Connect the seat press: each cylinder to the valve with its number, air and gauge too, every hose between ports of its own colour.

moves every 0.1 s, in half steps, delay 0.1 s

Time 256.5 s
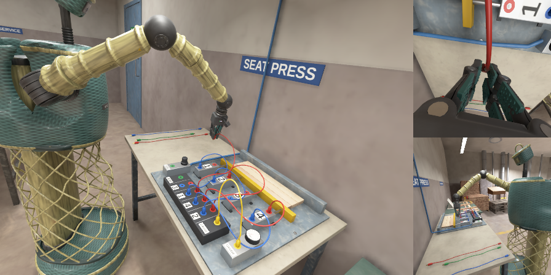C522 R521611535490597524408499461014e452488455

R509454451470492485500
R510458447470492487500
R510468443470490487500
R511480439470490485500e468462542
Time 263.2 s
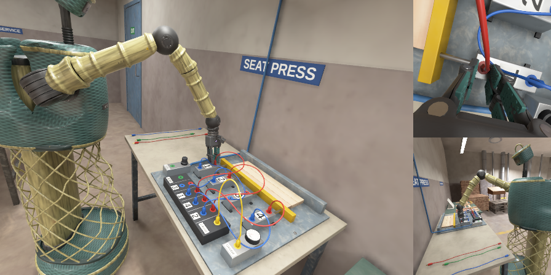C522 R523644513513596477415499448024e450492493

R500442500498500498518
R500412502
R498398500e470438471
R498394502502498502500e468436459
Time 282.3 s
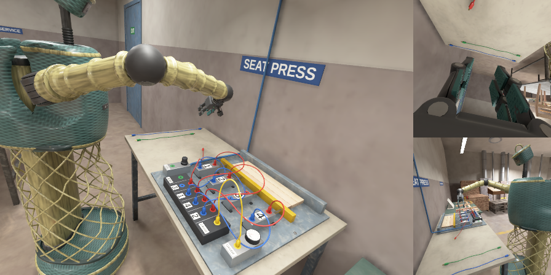C522 R502580543465561571410499457042e453516409

R513578563529536506500
R512588556530536504500e513628480
R512598544528534502500
R509604532524530502500e502634488
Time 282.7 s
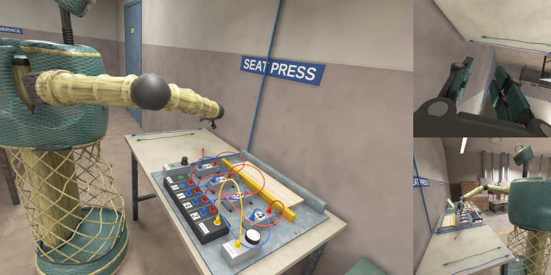C522 R505597558483542589402499482042e457537407

R505612523518522501500e498622498
R502614516510514499500e494616501
R501614510
R499608506
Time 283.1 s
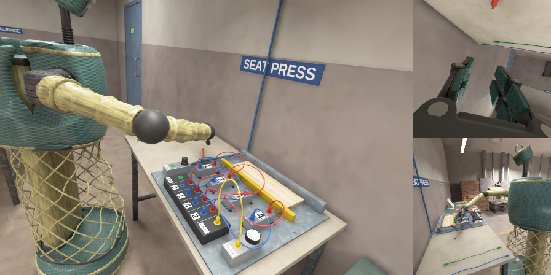C522 R507620564497530595400498498042e457564408

R501588504500502498500
R499564504
R498534502
hold
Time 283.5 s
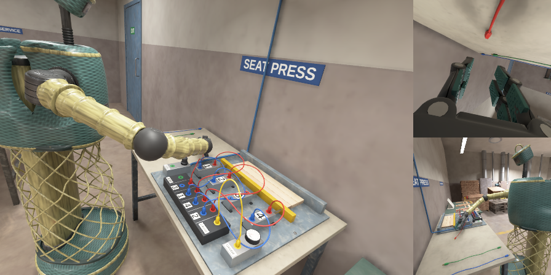C522 R507639565499529596400499499042e456579411

R500500500
hold
R499504504500500500486
R500514512
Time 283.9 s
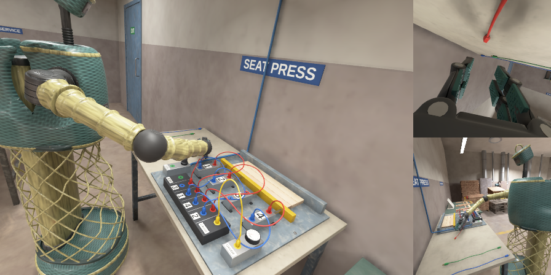C522 R507641566499529596400499499042e456580411

R503526523
R505538535
R504544541
R503542537e500544538
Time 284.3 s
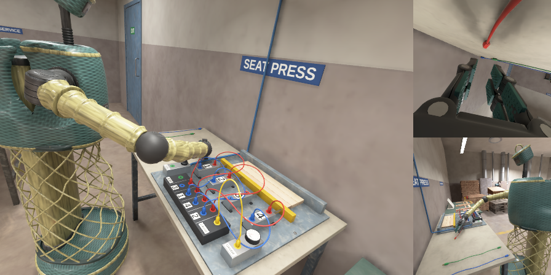C522 R507646570499529596400499499028e457584416

R504534531e499536532
R502528525
R501520520
R502516514
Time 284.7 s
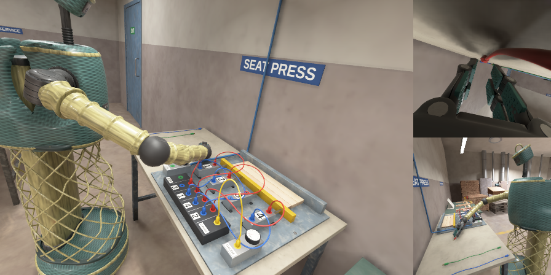C522 R508654577498529596400499499028e457592424

R502512510
hold
R500504502
hold
